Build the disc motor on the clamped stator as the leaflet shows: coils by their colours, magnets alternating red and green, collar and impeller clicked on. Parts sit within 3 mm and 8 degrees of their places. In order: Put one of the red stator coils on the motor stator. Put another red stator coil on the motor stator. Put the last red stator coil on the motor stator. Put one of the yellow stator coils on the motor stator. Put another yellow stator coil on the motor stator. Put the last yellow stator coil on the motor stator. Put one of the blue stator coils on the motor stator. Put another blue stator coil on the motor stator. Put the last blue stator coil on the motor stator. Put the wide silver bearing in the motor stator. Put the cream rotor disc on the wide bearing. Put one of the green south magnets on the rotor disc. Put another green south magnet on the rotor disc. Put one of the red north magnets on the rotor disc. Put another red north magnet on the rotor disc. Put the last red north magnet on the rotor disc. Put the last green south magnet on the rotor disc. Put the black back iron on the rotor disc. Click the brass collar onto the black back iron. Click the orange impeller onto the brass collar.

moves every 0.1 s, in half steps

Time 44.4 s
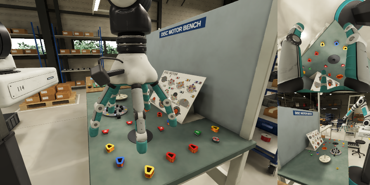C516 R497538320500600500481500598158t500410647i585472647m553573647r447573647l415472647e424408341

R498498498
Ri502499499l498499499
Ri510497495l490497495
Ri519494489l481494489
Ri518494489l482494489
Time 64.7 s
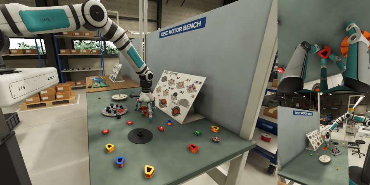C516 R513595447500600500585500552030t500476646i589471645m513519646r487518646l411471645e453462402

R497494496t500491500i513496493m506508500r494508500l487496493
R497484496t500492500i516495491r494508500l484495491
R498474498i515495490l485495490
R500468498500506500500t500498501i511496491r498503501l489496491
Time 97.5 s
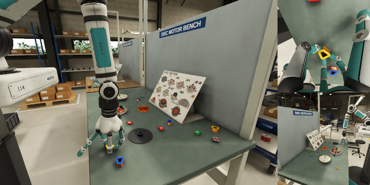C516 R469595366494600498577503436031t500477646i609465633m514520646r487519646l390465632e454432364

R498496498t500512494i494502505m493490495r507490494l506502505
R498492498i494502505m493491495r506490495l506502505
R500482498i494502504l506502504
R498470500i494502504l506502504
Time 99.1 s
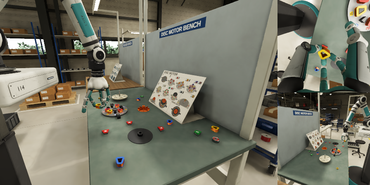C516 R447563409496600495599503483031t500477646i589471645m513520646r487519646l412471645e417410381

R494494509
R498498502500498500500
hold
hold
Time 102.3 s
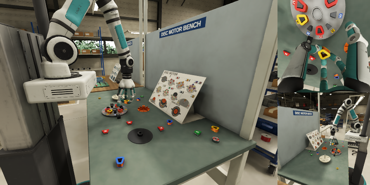C516 R481575450496600495599503485031t500477646i589471645m513520646r487519646l412471645e451421422

R498536498e498540498
R498532498e495538495
R498520498e490530492
hold
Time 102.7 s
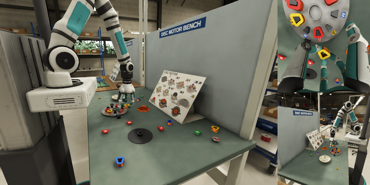C516 R480582450496600495599503485031t500477646i589471645m513520646r487519646l412471645e450429420

hold
hold
hold
R500500498
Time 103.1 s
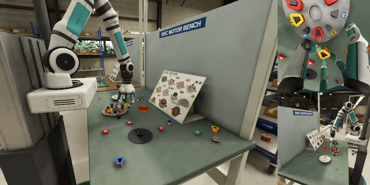C516 R480582450496600495599503485031t500477646i589471645m513520646r487519646l412471645e449429420

R498500500500498500500
R491500508500494500500
R481502520500490500500
R468506536500484500500
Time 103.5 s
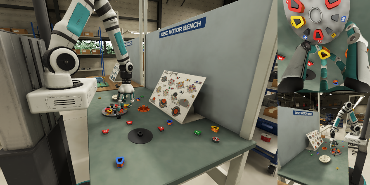C516 R479582453496600495599503490031t500477646i589471645m513520646r487519646l412471645e449429422

R461508545500480500500
R464510547502484500500
R470510538502490502500
R481512522500492502500
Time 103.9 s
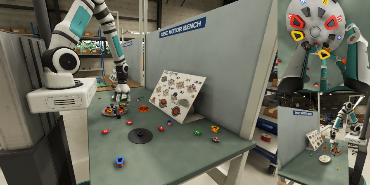C516 R471585463497600494600503501031t500477646i589471645m513520646r487519646l412471645e446431429

R491510508
R498504500502498500500
hold
hold
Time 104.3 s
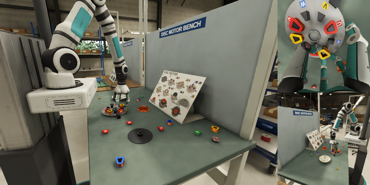C516 R470586464497600495600503504031t500477646i589471645m513520646r487519646l412471645e447432430

hold
R498500500
R498502500498498500500
R498504500
R498506500498498500500
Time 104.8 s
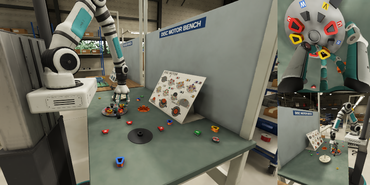C516 R470587464497600494600504505031t500477646i589471645m513520646r487519646l412471645e447433431

R500506498
R500508498
R500508498
R498508498r507491495
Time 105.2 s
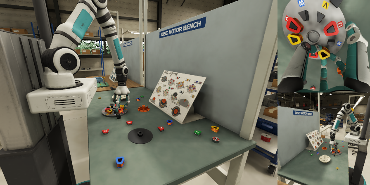C516 R470589464497600493600504505031t500477646i589471645m513520646r487519646l412471645e448434433

R498508498
R498508498
R498508498
R498508498
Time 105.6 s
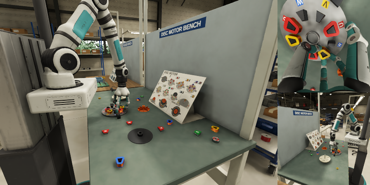C516 R470591464497600493600504505031t500477646i589471645m513520646r487519646l412471645e449436434

R498508498
hold
hold
R500498498
hold
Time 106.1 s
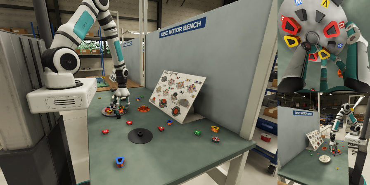C516 R470592464497600493600504505031t500477646i589471645m513519646r487519646l412471645e449436435

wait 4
R498498498t500507497m497495497r504495497
Rt500501500m500499500r500499500
R498496498t500499500m500501500r500501500
hold
Rt500499499m500500499r500500499
Rm501500499r499500499
Rt500496500m503503500r497503500
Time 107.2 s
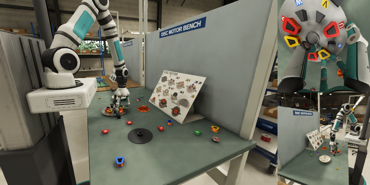C516 R470592464497600493600504505035t500475646i589471645m514521646r485521646l412471645e449436435

R500496498t500493500i512496494m506506500r495507500l489496494
R500486498t500494501i515495491m505505501r496506501l487496493
R500472498t500495501i517494489m503503501l483495490
R503464493i512496490r499501500l485496489
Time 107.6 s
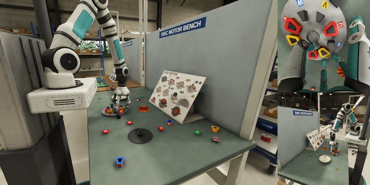C516 R470589465497600493600504505049t500468647i603467638m519526646r481527647l399467639e448434433

R514462487i509497492l489497491
R540464473i506498495l496498496
R568468459l496498496
R592476445502502500500
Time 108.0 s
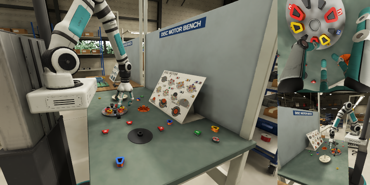C516 R479581459497600494600504505050t500467647i613463629m519527647r481527646l392465633e448430425

R604482435
R609484428500500498500
R609486428500496498500l496499496
R609488426500494498500
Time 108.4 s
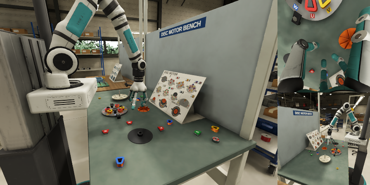C516 R502578445496600495600504506050t500467647i613463629m519527647r481527646l391464632e457431416

R609488426500494498500
R608488424500490498500
R606490422500488498500
R606490420502486498500
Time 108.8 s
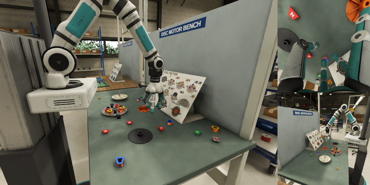C516 R526576428497600496599504513050t500467647i613463629m519527647r481527646l390464632e467434408

R606490420502482498500
R606492420500480498500
R606492420500480498500
R604492421500478498500
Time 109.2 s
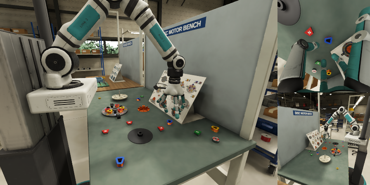C516 R550574411498600497596503526050t500467647i613463629m519527647r481527646l390464632e478441400

R604494423500478498500
R604496425500478498500
R605498428502476498500
R602502435502476498500
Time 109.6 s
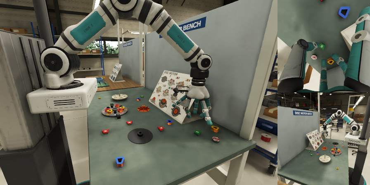C516 R573573394499600497590502543050t500467647i613463629m519527647r481527646l390464632e489453393

R600506444502478498500
R593514463502482498500
R584524483502488498500
R567534512
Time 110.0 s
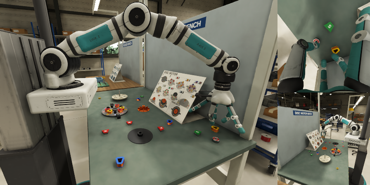C516 R594577386499600499583501555050t500467647i613463629m519527647r481527646l390464632e501472389

R551542536502502498500
R531544551502508498500
R516544554502514498500
R505532542500514498500
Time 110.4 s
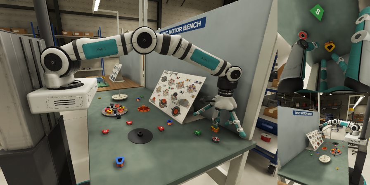C516 R602586395499600500586501551050t500467647i613463629m519527647r481527646l390464632e506489393

R500520522500512498500
R497508509
hold
R498498498
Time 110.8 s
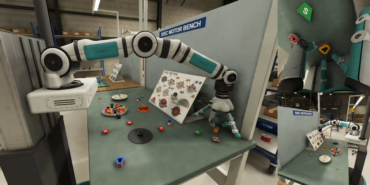C516 R602589398500600500589500546050t500467647i613463629m519527647r481527646l390464632e506491394

hold
R498502498t500502500m499498500r501499500l497499497
R498516498502502500500t500506500m497495500r503496500
R498532500t500509500m495493500r505493500
R498526498t500511500m494491500r506491500
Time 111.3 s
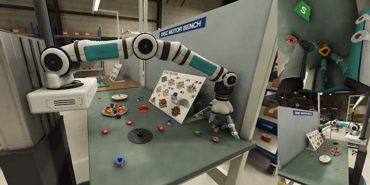C516 R602593398500600500589500545041t500472647i613463629m517523647r483524647l390464632e507494394

R498510498500500500500t500506500m496495500r503496500
Rt500504500m496496500r503496500
Rt500503498m498498498r501498499
Rt500506497i498501502m497495497r503496498l499500499
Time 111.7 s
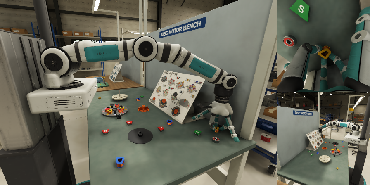C516 R602595398500600500589500545028t500478647i613463629m513519647r487518647l390464632e507496394

Ri494502505l503501502
Rt500506497i493502506m497494497r503497498l505502504
Rt500508496i494502505m496493496r503496497l505502504
R498494500i494502505r503495497l503501502
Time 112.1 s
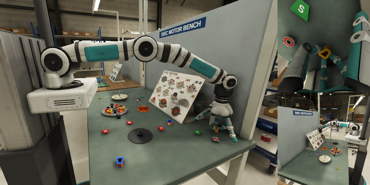C516 R602595398500600500589500545026t500480646i606465635m513518646r488517646l398467639e507496394

R498490500i494502505l501500501
R498480498i494502504
R497472496i496501502r503496498l499499499
R497472494
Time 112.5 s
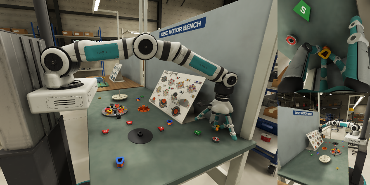C516 R602592398500600500589500545026t500480646i599468640m513518646r488517645l401468641e507493394

R492476487i496501503
R480482467500498500500i493502504
R467484449500494500500i495502503
R445486445500492500500i500501500
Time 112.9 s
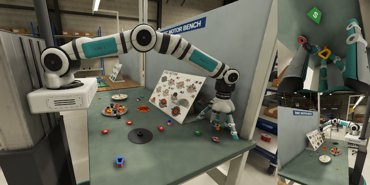C516 R599588392500600500588500547026t500480646i593469644m513518646r488517645l404468642e505484391

R429486454500492500500t500509496i499500500
R413486479500490500500
R401484505500490502500t500510495m495492496r504494497
R394482531500490502500t500511494i497501501m494490495
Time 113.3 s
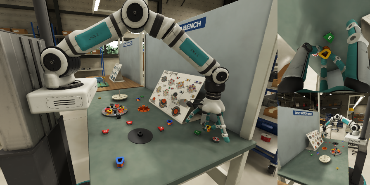C516 R581585387500600501585499553026t500480646i592470644m513518646r488517645l404468642e497464389

R391484550498488502500r505493496
R389488562498486502500i497501501
R391490570500482502500
R392496576500478500500
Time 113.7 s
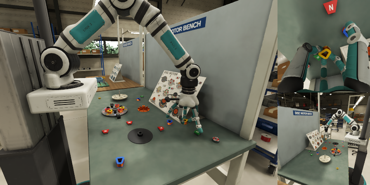C516 R557583400500600500578500562026t500480646i589471645m513518646r488517645l404468642e485448395

R394502578500472502500
R400512579500462502500t500509495m494491495r503494497
R412524575502454502500t500510495m494490495r504493497
R433534559502450502500t500509495m494491495r503494497
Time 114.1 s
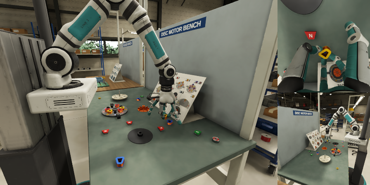C516 R536586418500600500558500581026t500480646i589471645m513518646r488517645l404468642e477441404

R456540540500450500500t500510495m494490495r504493497
R477534520500462500500t500511494m493490494r504493496
R491524506502476502500
R498512498t500509495m494491495r503495497
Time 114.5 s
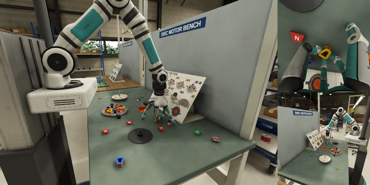C516 R530593424500600500532500595025t500480646i589471645m513518646r488517645l404468642e479444408

R498506498500498500500t500507497m496493496r502496498
R498504498
R500504498
Rt500508496
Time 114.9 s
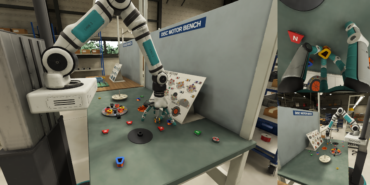C516 R530595424500600500531500595026t500480646i589471645m513517646r488517645l404468642e480445409

hold
R498498498
hold
Rt500506497m497495497r502497498l498500498
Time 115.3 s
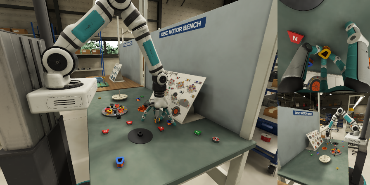C516 R530595424500600500531500595026t500480646i589471645m513518646r488517645l404468642e480445409

Rt500502499m499498499r501499499l499500499
R500496498t500499500m500501500r500501500l499500500
hold
Rt500499500m500501500r499501500
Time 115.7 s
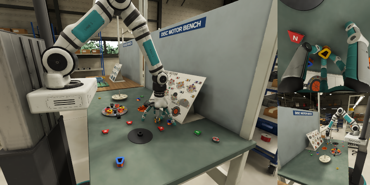C516 R530595424500600500531500595029t500478646i589471645m514519646r487518646l404469643e480445409

R497498496m501501500
Rt500496500i503499499m502502500r498503500l497499498
Rt500493500i510497495m504505500r496506500l493498495
R498496498t500490500i513496492m505507500r494508501l490497493
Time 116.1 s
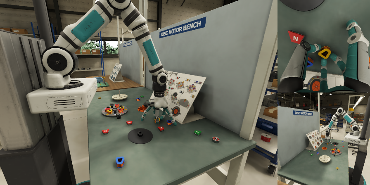C516 R530595424500600500531500595038t500473646i594469643m516522646r484522646l400467640e480445409

R498486498i513496492l491497493
R500474498i512496491l492497493
R500470498500506500500i509497493l493498494
R498474498500518500500i508498494
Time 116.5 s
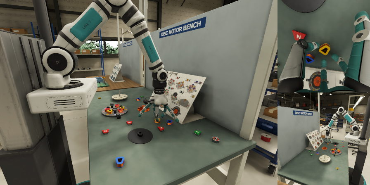C516 R530590424500600500535500594050t500467646i608465633m520527646r481527646l389464631e477442408

R496482499500540500500l497499497
R496488499502562500500i503499497
R496494499502582500500l499500499
R495498497500594500500i501500499
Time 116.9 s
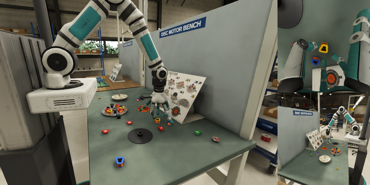C516 R529588424500600500577500564050t500467646i610464632m520527646r481527646l390464632e475440407

R495500497500594500500i502499498l497499497
R498498498500590500500i502499498l497499497
R498500498500576500500i504499496l497499497
R498504498500560500500
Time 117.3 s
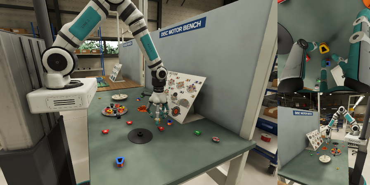C516 R529588424500600500600500507050t500467646i610464632m520527646r481527646l389464631e475440407

R496506499500542500500
R498504498500524500500
R498502498500510500500
hold
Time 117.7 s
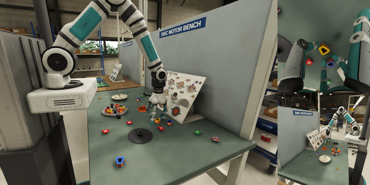C516 R528589424500600500600500491050t500467646i611464631m520527646r481527646l389464631e476441408

hold
R499516496500498500500t500501500i502499498m499499500r501499500l498499498
R501532496500496500500t500505500m497496500r503496500
R502526498t500508500m495494500r505493500
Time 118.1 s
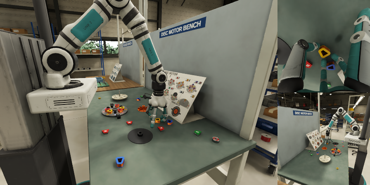C516 R529594424499600500600501492045t500470646i611464631m518525646r482525647l388463630e478443409

R502510498502498498500t500507500m494492500r503496500l499500499
Rt500505500m497496500r503496500
Rt500504500m497496500r503496500
R498498498t500504498i500500499m498498498r502497498l500500499
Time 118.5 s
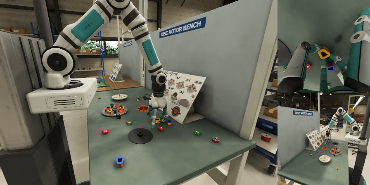C516 R529595424500600500600500493033t500476647i612464630m514520647r486520647l389464631e479444409

Rt500507497i497501502m496495497r504495497l503501502
Rt500508495i494502505m496494496r504494496l506502505
Rt500509496i494502505m496493497l506502505
R500496498i496501503r504494497l504501503
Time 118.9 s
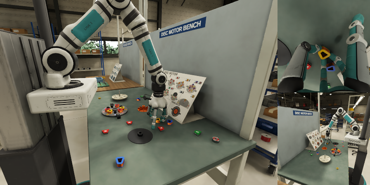C516 R529595424500600500600500493031t500477646i602467638m514520646r486519646l398467638e479444409

R500490498i498501502m496493497l502501501
R498480498i499500501l501500501
R498474498500498500500
R498474498500490500500
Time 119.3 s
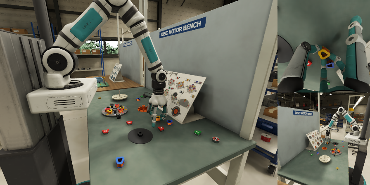C516 R529591424501600500600499495031t500477646i600467640m514520646r486519646l402468641e477442408

R492478499500478500500
R473482507500456500500
R448484517500436500500r505494497l499500499
R422482532500424500500t500510495m495491496r505493497
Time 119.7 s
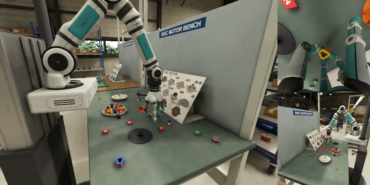C516 R521587427501600500595499532031t500477646i599468640m514519646r486519646l402468641e472438409

R402480542500418500500t500511494m494491495r506492496
R391480548500420502500t500512494m494490495
R392480554500424502500
R397480559500424502500
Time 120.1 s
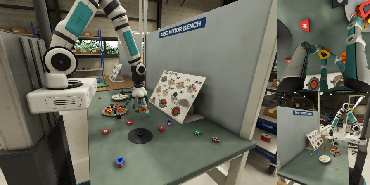C516 R498583439500600500560500580031t500477646i599468640m514519646r487519646l404469643e459431413

R399480563500422500500
R400482569502422502500
R403484572502424502500
R405492574500426502500
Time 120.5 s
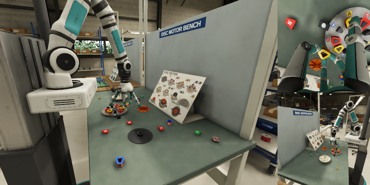C516 R477580454501600500505500600031t500477646i599468640m514519646r487519646l405469643e446427418

R404498574500428502500
R405508572500434502500
R410516567502442502500
R422520554502454502500
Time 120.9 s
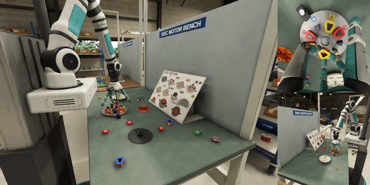C516 R457582470501600500458501591031t500477646i599468640m514519646r487519646l405469643e438428427

R438520541500466502500
R462516527500480502500
R480512514502492502500
R491506506
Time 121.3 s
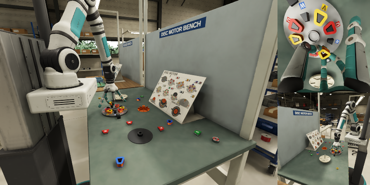C516 R449586475500600500446500584031t500477646i599468640m514519646r487519646l405469643e435431433

hold
R500500498
hold
hold
hold
